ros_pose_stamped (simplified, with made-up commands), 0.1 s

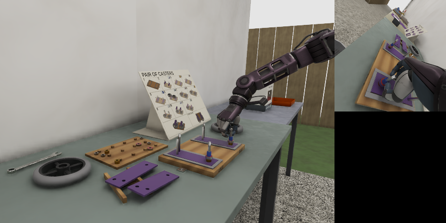R 446 -285 51, 3 1 -100, 29 96 1, 11, tips 14 23 91, 14 56 92, 6 37 63, -8 33 55, -18 33 50. Base. Camera 198 491 307, 54 -82 -21, -83 -55 1
pose: {position: {x: 0.4460, y: -0.2853, z: 0.0505}, orientation: {x: 0.145, y: 0.989, z: 0.005, w: 0.013}}
gripper: {position: 0.0107}
thumb: {thumb_x: 0.0142, thumb_y: 0.0231, thumb_z: 0.0905}
index: {index_x: 0.0143, index_y: 0.0559, index_z: 0.0918}
middle: {middle_x: 0.0056, middle_y: 0.0369, middle_z: 0.0626}
ring: {ring_x: -0.0081, ring_y: 0.0333, ring_z: 0.0549}
little: {little_x: -0.0181, little_y: 0.0325, little_z: 0.0496}
base: {forward: 0.0000, left: 0.0000, turn_left: 0.000}

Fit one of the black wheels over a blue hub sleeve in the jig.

pose: {position: {x: 0.4461, y: -0.2854, z: 0.0539}, orientation: {x: 0.145, y: 0.989, z: 0.004, w: 0.013}}
gripper: {position: 0.0199}
thumb: {thumb_x: 0.0132, thumb_y: 0.0131, thumb_z: 0.0905}
index: {index_x: 0.0133, index_y: 0.0679, index_z: 0.0908}
middle: {middle_x: 0.0056, middle_y: 0.0369, middle_z: 0.0627}
ring: {ring_x: -0.0082, ring_y: 0.0333, ring_z: 0.0550}
little: {little_x: -0.0180, little_y: 0.0326, little_z: 0.0497}
base: {forward: 0.0002, left: -0.0001, turn_left: 0.000}
